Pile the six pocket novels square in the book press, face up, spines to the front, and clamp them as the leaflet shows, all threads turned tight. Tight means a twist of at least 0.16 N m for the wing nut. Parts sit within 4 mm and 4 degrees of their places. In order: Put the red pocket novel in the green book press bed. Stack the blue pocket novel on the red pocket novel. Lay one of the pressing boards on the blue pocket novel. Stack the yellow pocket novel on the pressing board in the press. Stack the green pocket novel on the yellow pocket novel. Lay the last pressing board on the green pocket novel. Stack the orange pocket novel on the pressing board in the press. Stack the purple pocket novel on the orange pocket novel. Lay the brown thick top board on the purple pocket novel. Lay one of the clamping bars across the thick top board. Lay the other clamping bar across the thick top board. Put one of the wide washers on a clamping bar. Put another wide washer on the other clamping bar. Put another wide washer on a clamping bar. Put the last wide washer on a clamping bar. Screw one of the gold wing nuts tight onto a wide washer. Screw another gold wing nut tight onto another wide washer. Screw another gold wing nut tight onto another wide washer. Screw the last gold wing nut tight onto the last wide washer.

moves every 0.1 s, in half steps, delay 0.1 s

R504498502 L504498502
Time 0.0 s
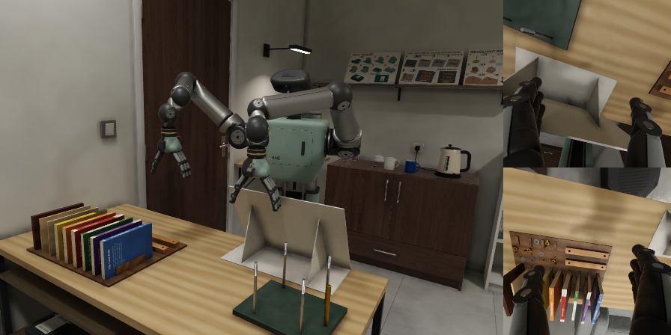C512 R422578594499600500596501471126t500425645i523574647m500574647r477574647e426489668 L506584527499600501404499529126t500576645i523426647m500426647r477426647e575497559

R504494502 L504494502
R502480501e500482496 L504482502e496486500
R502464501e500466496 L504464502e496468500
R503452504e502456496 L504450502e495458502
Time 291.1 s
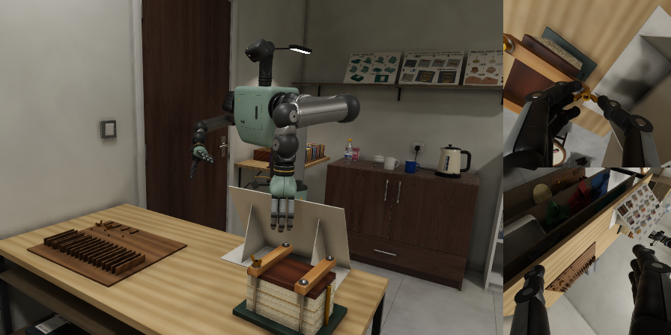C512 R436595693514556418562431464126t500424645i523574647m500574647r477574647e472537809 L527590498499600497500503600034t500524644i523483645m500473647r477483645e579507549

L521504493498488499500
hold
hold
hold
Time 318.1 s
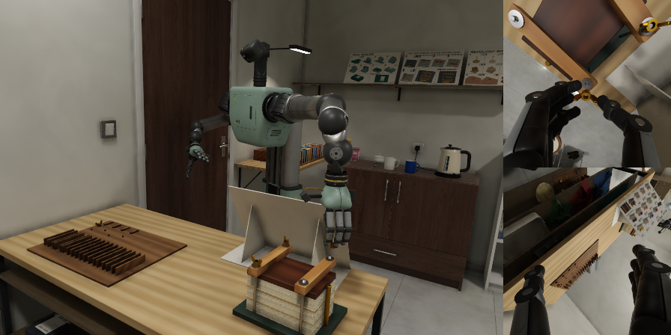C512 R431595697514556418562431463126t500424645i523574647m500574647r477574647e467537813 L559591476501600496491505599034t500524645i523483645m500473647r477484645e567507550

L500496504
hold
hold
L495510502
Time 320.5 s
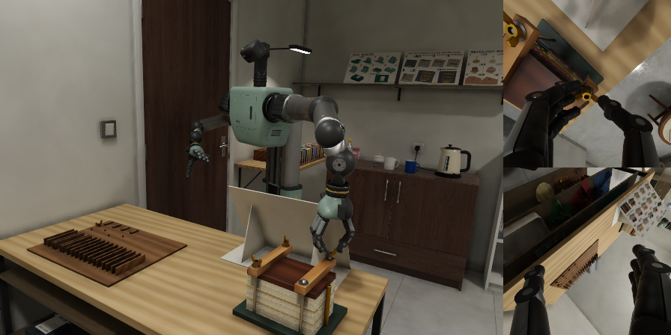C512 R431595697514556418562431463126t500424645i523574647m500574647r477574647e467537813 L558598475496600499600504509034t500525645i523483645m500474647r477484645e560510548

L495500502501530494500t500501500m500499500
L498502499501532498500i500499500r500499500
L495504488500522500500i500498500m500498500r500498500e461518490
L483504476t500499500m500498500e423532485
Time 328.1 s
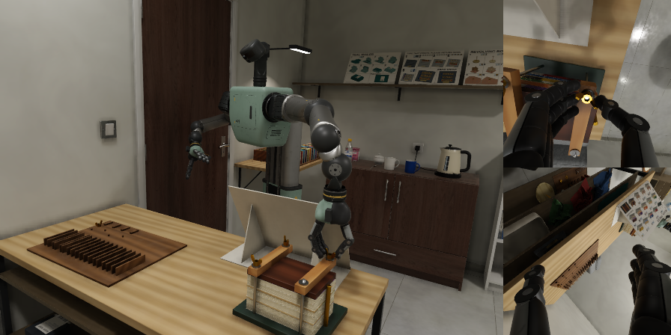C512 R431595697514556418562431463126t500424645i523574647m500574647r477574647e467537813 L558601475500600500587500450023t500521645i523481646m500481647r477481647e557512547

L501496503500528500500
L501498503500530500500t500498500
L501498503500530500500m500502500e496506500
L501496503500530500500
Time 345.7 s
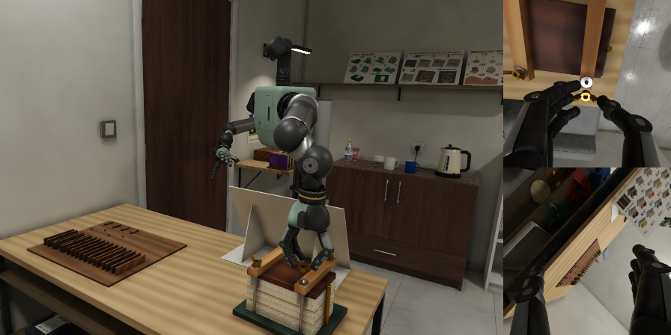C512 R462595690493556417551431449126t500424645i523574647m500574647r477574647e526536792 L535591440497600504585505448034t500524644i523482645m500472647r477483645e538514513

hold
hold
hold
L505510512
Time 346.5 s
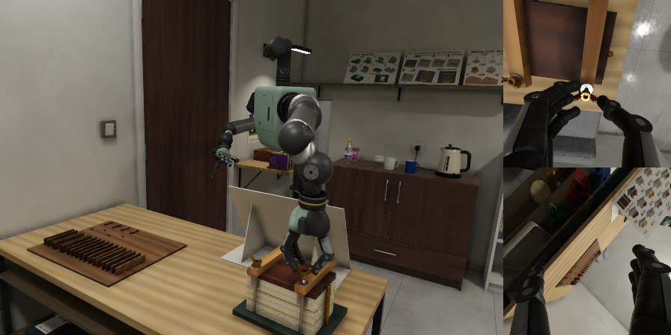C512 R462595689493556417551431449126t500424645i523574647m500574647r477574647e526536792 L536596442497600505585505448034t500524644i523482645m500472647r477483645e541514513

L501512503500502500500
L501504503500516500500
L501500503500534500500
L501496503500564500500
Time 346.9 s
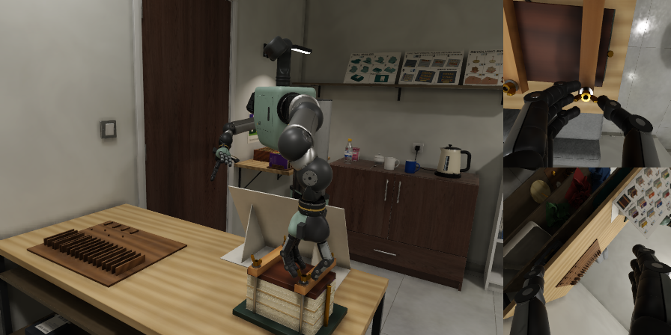C512 R462595689493556417551431449126t500424645i523574647m500574647r477574647e526537793 L536598442498600505581505441034t500524644i523482645m500473647r477483645e542515513

L498496504500588500500
L498498504502600501500
L498498504502606501500e496494500
L497496505502608501500e501492498
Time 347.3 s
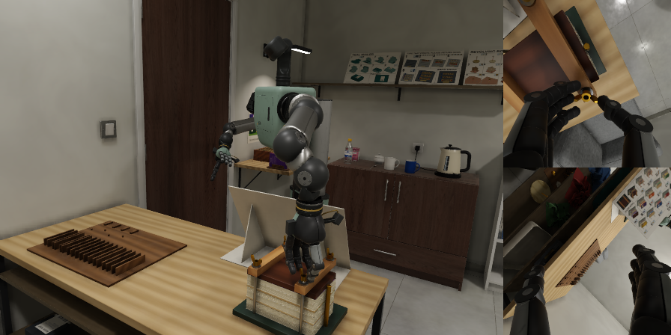C512 R462595689493556417551431449126t500424645i523574647m500574647r477574647e526537792 L536598442501600505528505404034t500525645i523482645m500473647r477483645e542513513

L499498506502604501500e506494501
L499498506502588501500
L501496507502570501500e510496498
L502496505500540500500
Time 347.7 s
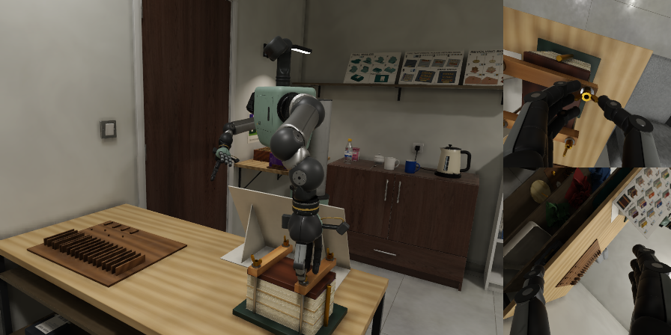C512 R462595689493556417551431449126t500424645i523574647m500574647r477574647e526537792 L535598442504600504458505409034t500525645i523482645m500474647r477483645e543511513

L502498505
hold
hold
L505498507497510505500t500495499m500506498
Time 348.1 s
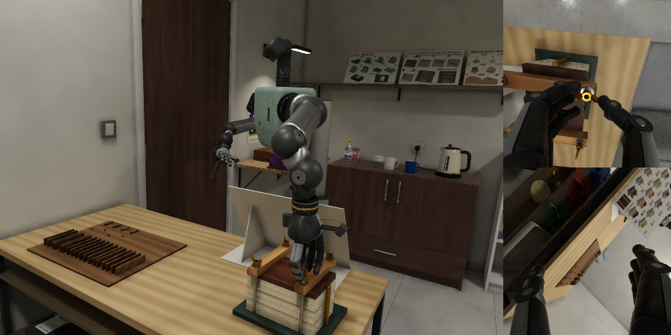C512 R462595689493556417551431449126t500424645i523574647m500574647r477574647e526537792 L535598442504600503448505415034t500525645i523482645m500474647r477483645e545511512

L507498508496522509500t500499500m500501500
L507498508495530506500t500501500i500499500m500499500r500499500e553504501
L507500504495532502500e534504503
L522504495496520500500t500500499i500498500m500498500r500498500e521506502
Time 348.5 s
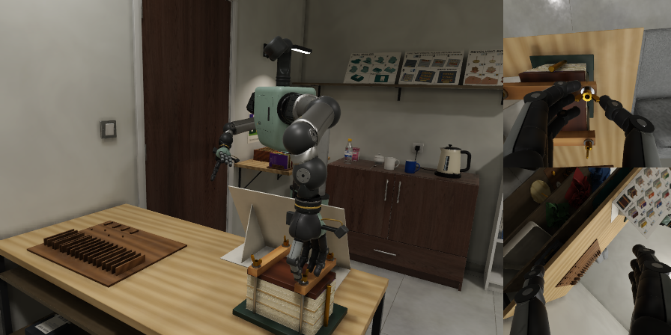C512 R462595689493556417551431449126t500424645i523574647m500574647r477574647e526537792 L536598442500600499434499425037t500528645i523482645m500473647r477483645e554510512

L533506492496508500500t500500499i500498500m500498500r500498500
L536506504496500500500t500503499i500494500m500495500r500494500
L518500518495496502500t500503500i500492501m500496500r500490501
L491496522496482503500i500492501m500498500
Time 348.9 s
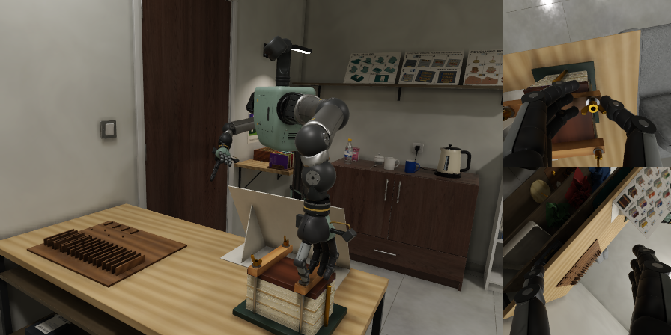C512 R462595689493556417551431449126t500424645i523574647m500574647r477574647e526537793 L541600442500600495429497430041t500529644i523478645m500470647r477479645e561511513

L462496524498468504500t500500501m500501500
L457498534499462502500i500497501m500502500
L468498547499460502500i500499501
L493498550501460503500t500498499r500500501
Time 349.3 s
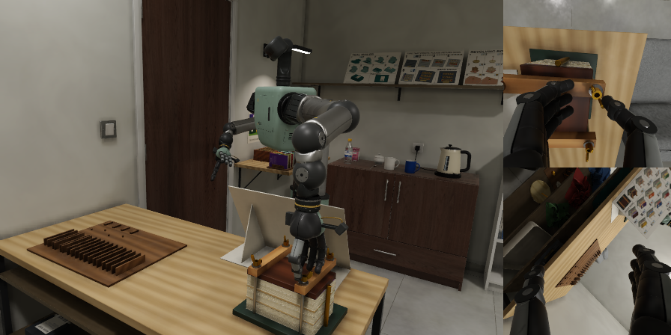C512 R462595689493556417551431449126t500424645i523574647m500574647r477574647e526537793 L535599448500600494447494415044t500532645i523472646m500470647r477472646e569512514

L519498543501462503500t500494499i500502500m500502500r500502500
L535498524501460503500t500490497i500504499m500504499r500504499
L538498503501460503500t500490498m500503499
L528500478499460502500t500489497i500505499m500505499r500505499
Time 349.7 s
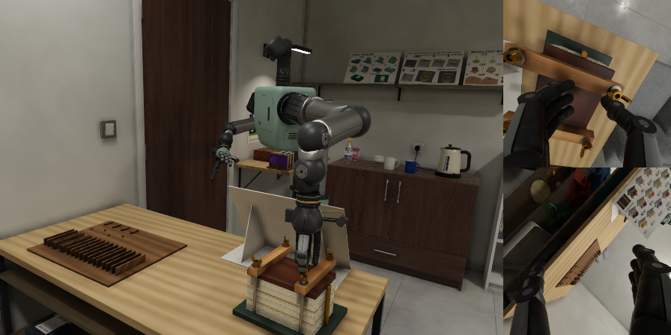C512 R462595690493556417551431449126t500424645i523574647m500574647r477574647e526537793 L538599454499600494475494403038t500528644i523474646m500473646r477474646e578516517

L515500460499458502500t500495499m500503500
L491500454499460502500t500505502i500499501m500501501r500499501
L469498458499460502500t500509503
L452498475499460502500t500511504
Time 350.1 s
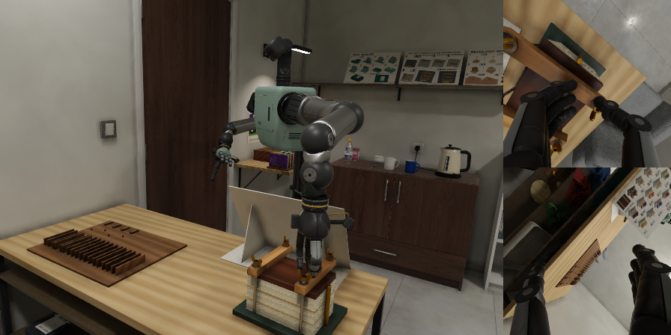C512 R462595690493556417551431449126t500424645i523574647m500574647r477574647e526537793 L540600446500600494505494400027t500520643i523476646m500475646r477477646e572513515

L444498495499460502500t500510503
L448498519498462504500t500507502
L464496538498462504500t500504501
L490496544500462504500
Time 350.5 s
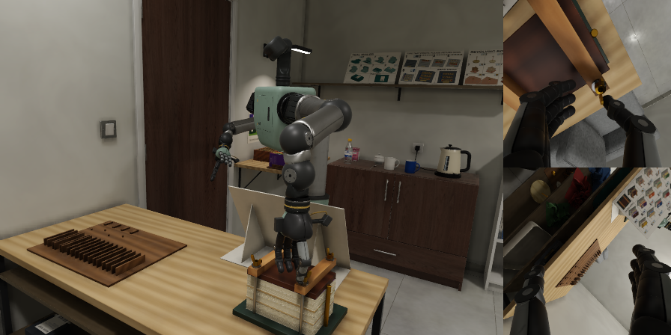C512 R462595689493556417551431449126t500424645i523574647m500574647r477574647e526537792 L529600447500600494535494406040t500533646i523475647m500475647r477475646e563511513

L511496541500460504500t500497499
L532498527501460503500t500494499
L550500511503458499500t500493498
L545500484502458501500t500495499
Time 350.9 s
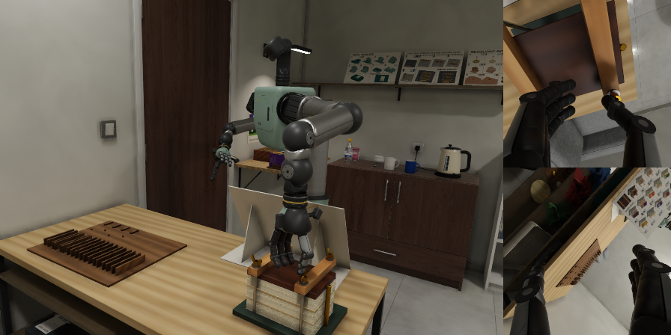C512 R462595690493556417551431449126t500424645i523574647m500574647r477574647e526537792 L530599452499600494560496420038t500530646i523475647m500475647r477475646e572513515

L532500462499458502500
L507500450499460502500
L483500449499460502500
L461498461499460502500t500502500
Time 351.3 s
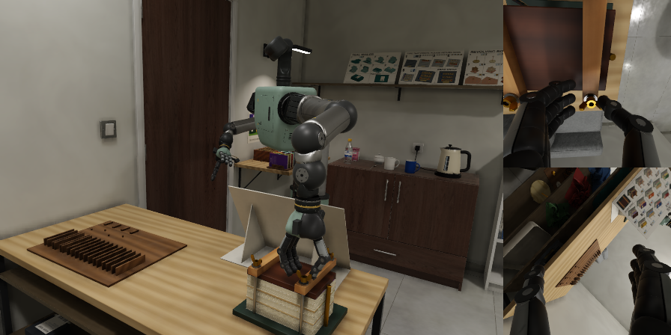C512 R462595690493556417551431449126t500424645i523574647m500574647r477574647e526537793 L535600444499600494582497443033t500525645i523475647m500475647r477475646e567512514

L452496479499460502500t500502500
L454496504499462502500
L464496525498462504500
L486496538498462504500
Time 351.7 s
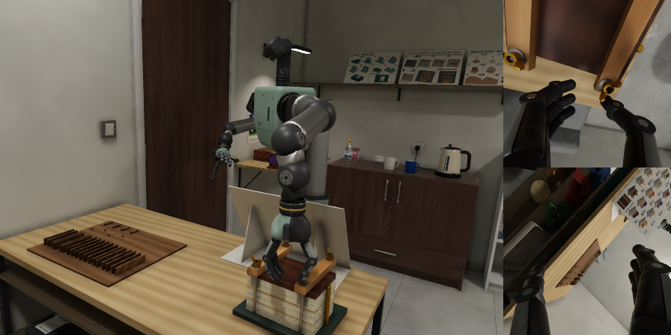C512 R462595689493556417551431449126t500424645i523574647m500574647r477574647e526537792 L526600441500600494595498469038t500530645i523475647m500475647r477475646e552512512

L509496540500460504500t500497499
L530496530501460503500t500497499
L544498515502460501500t500498500
L549500491501460503500
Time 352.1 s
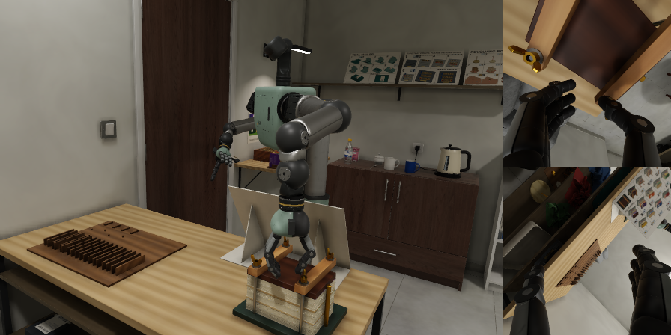C512 R462595690493556417551431449126t500424645i523574647m500574647r477574647e526536792 L527599447499600494600501498033t500525644i523475647m500475647r477475646e563512513

L544500468499460502500t500502501
L526500455500462500500t500504501
L508500453502466501500t500504501e393504490
Re500500500 L487500458499464502500t500503501e373520500
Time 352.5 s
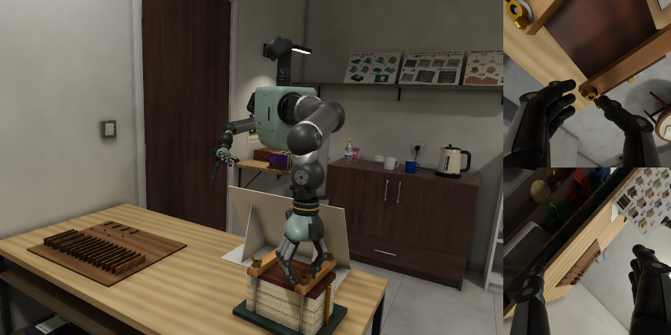C512 R462595690493556417551431449126t500424645i523574647m500574647r477574647e526537793 L534600440499600495596502528034t500526645i523475647m500475647r477475646e558513513

L469486458496460503500t500502501e374530507
L457490483496460503500e417526511
L462496510499462502500t500498500e479500501
L480502528501462503500t500496499e546470491
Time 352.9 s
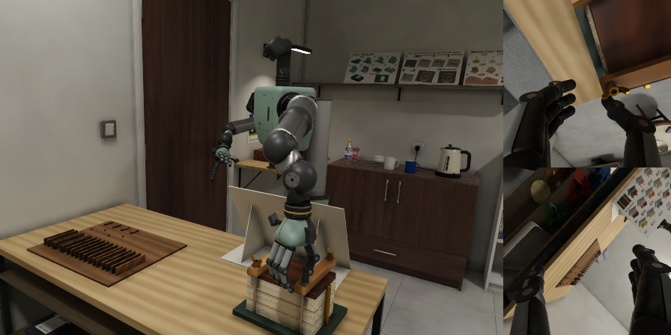C512 R461595689493556417551431449126t500424645i523574647m500574647r477574647e526537792 L528600434500600494584503554039t500531646i523475647m500475647r477475646e535518514

L496500540501464503500e599462488
L513494542498464504500t500498499e616478494
L533494534498462504500
L547496518499466502500
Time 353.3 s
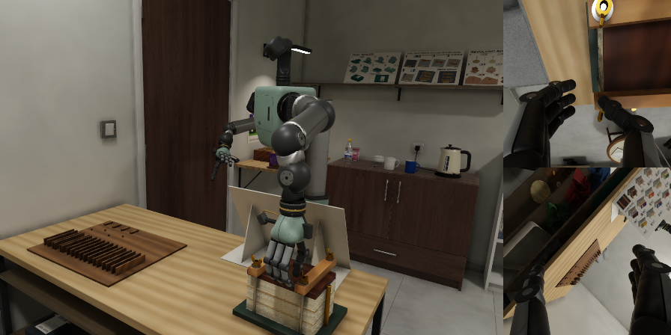C512 R462595689493556417551431449126t500424645i523574647m500574647r477574647e526536792 L527600441499600494567505574033t500525644i523475647m500475647r477475646e551512512

L540500504502482501500
L529498494504488500500i500501500m500501500r500501500
L516498494504472500500t500502501
L509498500504460500500t500499501i500503500m500503500r500502500
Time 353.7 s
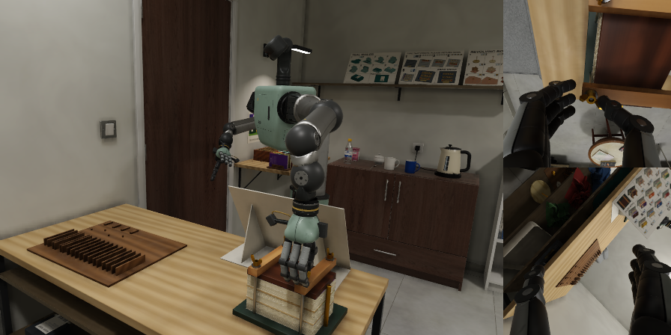C512 R462595690493556417551431449126t500424645i523574647m500574647r477574647e526536793 L534600441500600496553504585033t500525644i523475647m500475647r477475646e556513513

L506498505504466502500t500499500i500501500m500501500r500501500
L503496508502478501500t500495499i500503499m500503499r500502500
L505496509503490499500t500491497i500505498m500505498r500504499
L503496508t500500501i500501500m500501500r500500501
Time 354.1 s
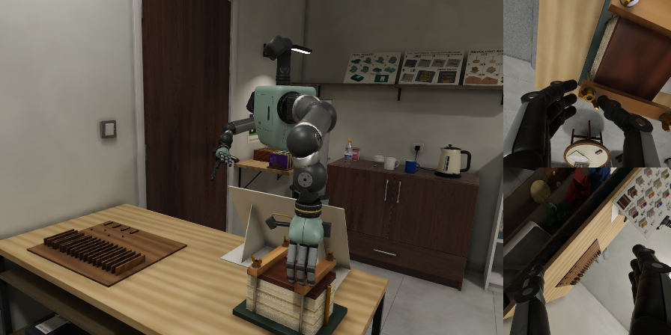C512 R462595689493556417551431449126t500424645i523574647m500574647r477574647e526536792 L536600442500600499533501595029t500524644i523477646m500477646r477477646e552514512

L502498505502500501500t500499501i500503501m500503501r500503501
Lt500501501i500499501m500499501r500500501
Lt500494499i500503500m500503500r500504499
L501496503t500498500i500502500m500502500r500503499
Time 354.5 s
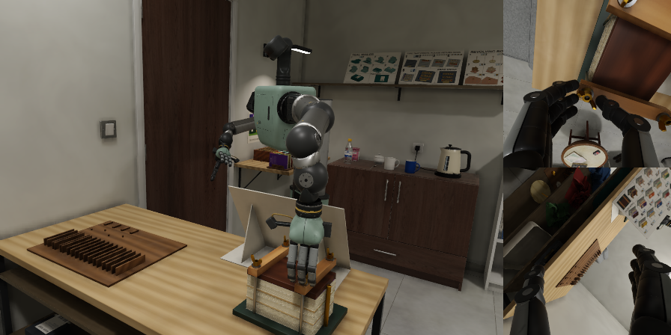C512 R462595689493556417551431449126t500424645i523574647m500574647r477574647e526536793 L536600442500600500532500595025t500522645i523479647m500479647r477479647e550514512

L501496503500516500500t500497499i500503499m500503499r500503499
L498498504500554500500t500501500i500501500m500501500r500501500
L498498504501582498500
L500498504501580498500t500501501
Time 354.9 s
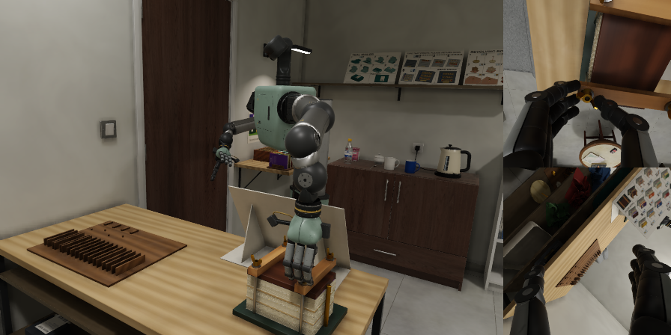C512 R462595689493556417551431449126t500424645i523574647m500574647r477574647e526536792 L535600442500600500556500583021t500520644i523481646m500482646r477481646e550514512

L500498504500564500500t500501501
L501498503500546500500
L501498503500536500500
L501498503500530500500
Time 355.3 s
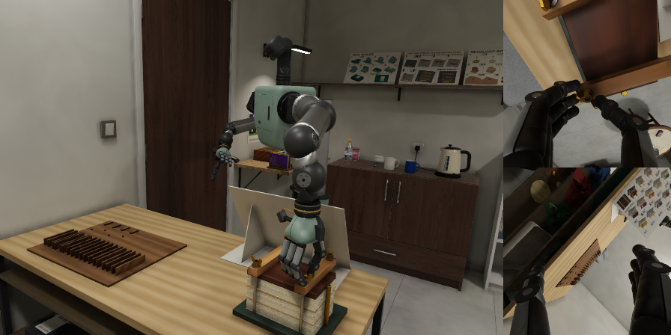C512 R462595689493556417551431449126t500424645i523574647m500574647r477574647e526536792 L535600442501600500586500551022t500521645i523481646m500481646r477481646e551513512

L501498503502530501500e503492499
Re502504501 L501498503502530501500
L503494504500532500500t500499500e504496500
L503496504500530500500
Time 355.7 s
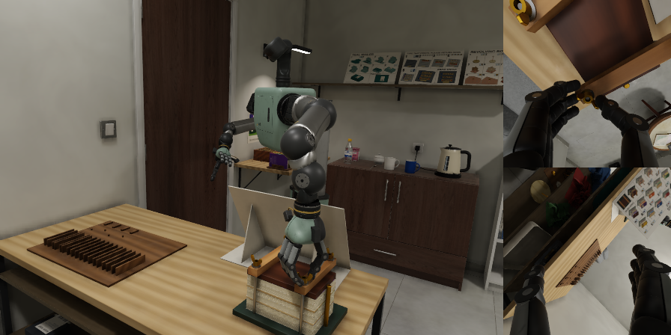C512 R462595689493556417551431449126t500424645i523574647m500574647r477574647e526537793 L535600443500600500595500530024t500522646i523481646m500480647r477481646e552512512

L505498504500530500500m500501500
L501496503500530500500t500498499
L501498503500528500500
L501498503500520500500t500497499m500503499
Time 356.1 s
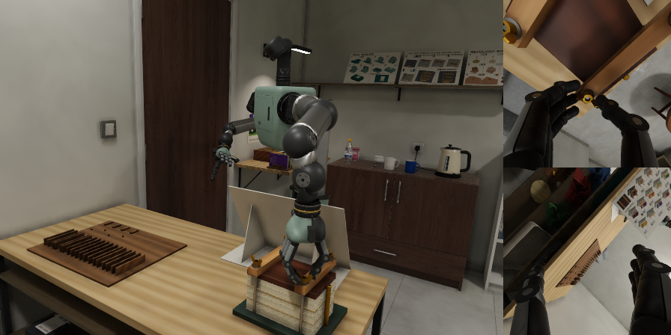C512 R462595689493556417551431449126t500424645i523574647m500574647r477574647e526536793 L535600443500600500600500509025t500522646i523481646m500479647r477481646e552512512

L502498501500512500500m500504499
L502498501500510500500t500497499
L501498503500500500500m500505499
Lt500496498
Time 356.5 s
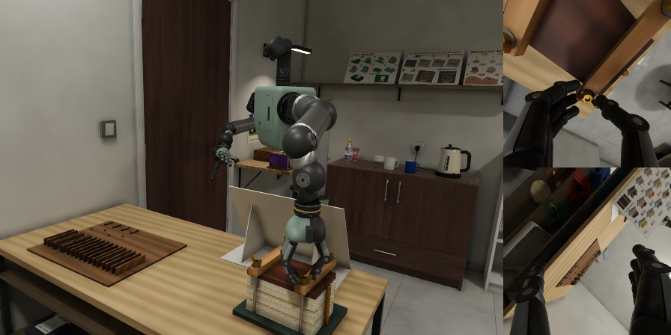C512 R462595690493556417551431449126t500424645i523574647m500574647r477574647e526536793 L535600443500600500600500500025t500522645i523481646m500479647r477481646e552512512

Lm500505499
hold
Lm500506499
Lt500498499i500498500m500504498r500499500
L501496503500490500500r500498500
L501496503500476500500t500498499
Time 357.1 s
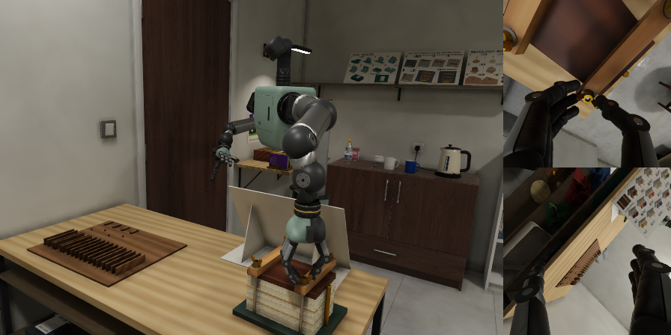C512 R462595689493556417551431449126t500424645i523574647m500574647r477574647e526536793 L535600443500600500600500502024t500522645i523481646m500480647r477481646e552512512

L501476503498476499500m500503499
L500448504t500499499i500499500m500501499
L489442513500500500500t500502500i500498500m500498500r500498500
L474456525500504500500t500503501m500496501
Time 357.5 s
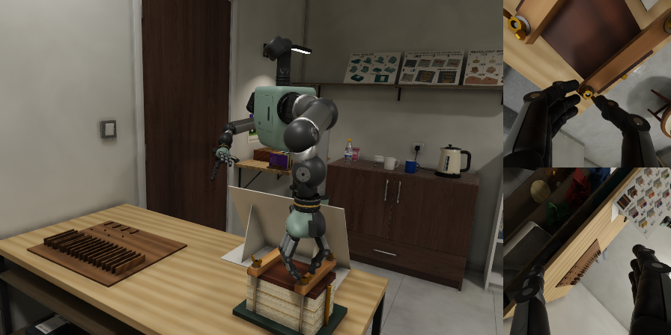C512 R462595689493556417551431449126t500424645i523574647m500574647r477574647e526536793 L535595443500600500599500516020t500520644i523479647m500482645r477479646e553510512

L464466533500506500500i500499500r500499500
L451478545500508500500t500505501i500497500m500494501r500497500
L433488561500510500500t500502500i500499500m500498500r500500501
L424494570502512501500t500504500i500497500m500496500r500497500
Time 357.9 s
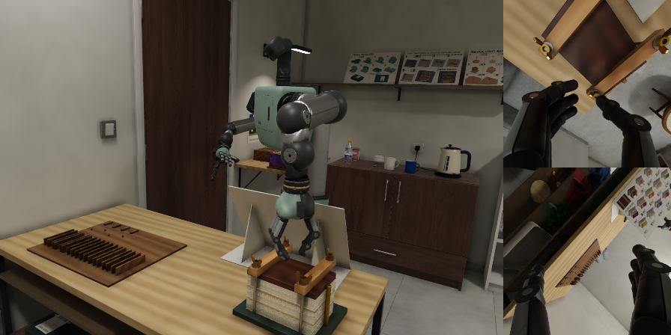C512 R462595689493556417551431449126t500424645i523574647m500574647r477574647e526536793 L527588449500600499599500512027t500523645i523478647m500479646r477478646e560505513

L421496571502514501500t500502500i500499500m500499500r500499500
L421496571500512500500t500504500i500497500m500496500r500496500
L419496570500512500500t500502500i500499500m500498500r500498500
L419494570501512503500t500504500i500497500m500496500r500496500
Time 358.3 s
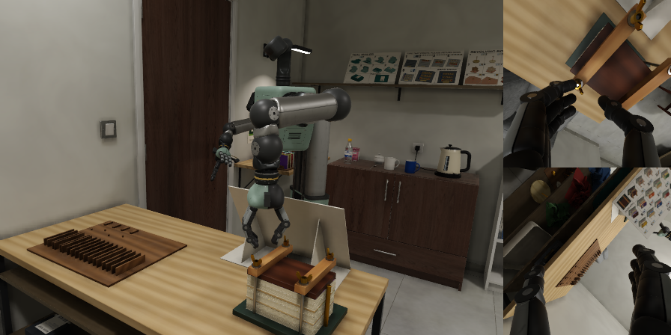C512 R462595689493556417551431449126t500424645i523574647m500574647r477574647e526536793 L510587464501600499600499503033t500526645i523475647m500476646r477476647e561504513

L418494571501512503500i500498500m500498500r500498500
L419494570502512501500t500503500i500496500m500497500r500497500
L419496570502514501500i500498500m500499500
L419496570502514501500t500503500i500496500m500497500r500497500e447472503
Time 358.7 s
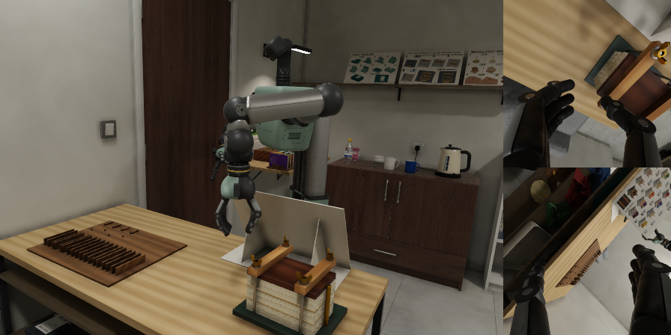C512 R462595690493556417551431449126t500424645i523574647m500574647r477574647e526536793 L492587480501600500600499493040t500530645i523473647m500472646r477472647e554500513

L421496571500512500500i500498500m500498500r500498500
L427494562499510502500t500503500i500497500m500496500r500497500
L439496552501510503500t500506500i500494500m500494500r500494500
L463498535t500508500i500492500m500492500r500492500
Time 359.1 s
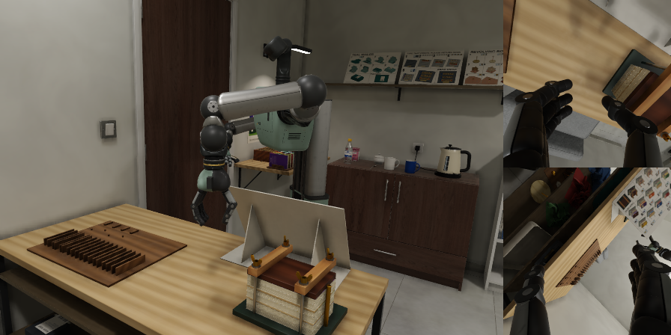C512 R462595690493556417551431449126t500424645i523574647m500574647r477574647e526536793 L475586494501600499599499484045t500532645i523470647m500470646r477470647e542495514

L486498515
Li500496500
hold
L503498499500502500500
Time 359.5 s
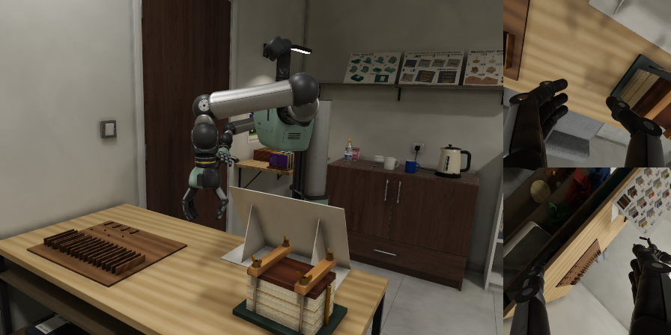C512 R462595690493556417551431449126t500424645i523574647m500574647r477574647e526536793 L470586499500600500598500482058t500539645i523462647m500463646r477463647e539495515

hold
hold
hold
hold
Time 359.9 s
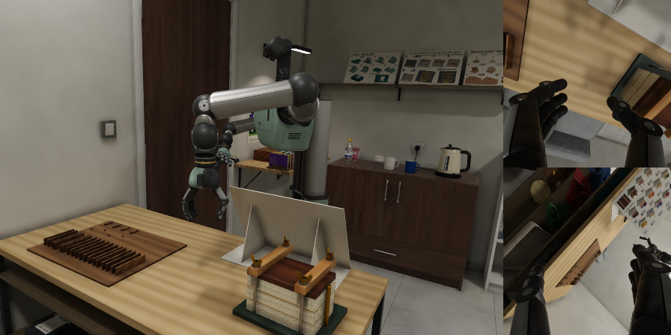C512 R462595690493556417551431449126t500424645i523574647m500574647r477574647e526536793 L470586499500600500598500481060t500539645i523462647m500462646r477462647e538494515

hold
hold
hold
hold
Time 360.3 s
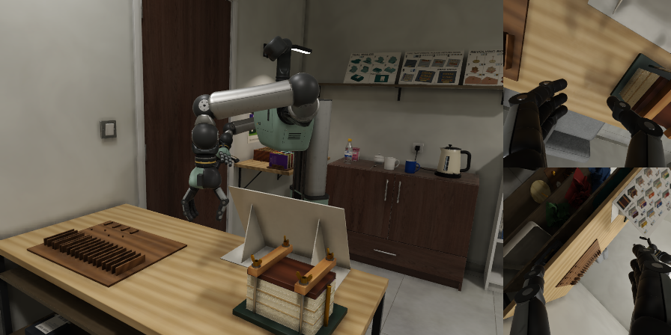C512 R462595690493556417551431449126t500424645i523574647m500574647r477574647e526536793 L470586499500600500598500481060t500539645i523462647m500462646r477462647e538494515

hold
hold
hold
hold
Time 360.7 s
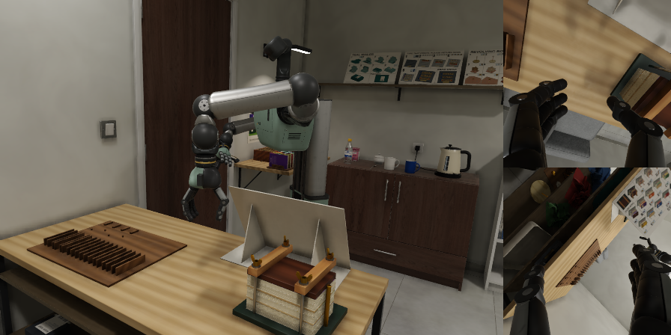C512 R462595690493556417551431449126t500424645i523574647m500574647r477574647e526536793 L470586499500600500598500481060t500539645i523462647m500462646r477462647e538494515

done
